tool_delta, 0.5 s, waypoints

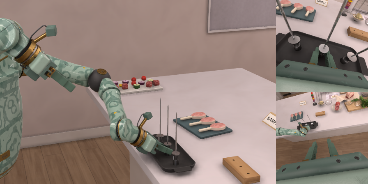R -191 343 1103, 66 70 27, 39 0 -92, 34. L 101 708 1451, 79 53 32, 38 -1 -92, 21. Base. Camera 734, 0 32 95, 100 1 0

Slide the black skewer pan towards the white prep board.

R501499500500500500500 L501495502501501500479 B434587500
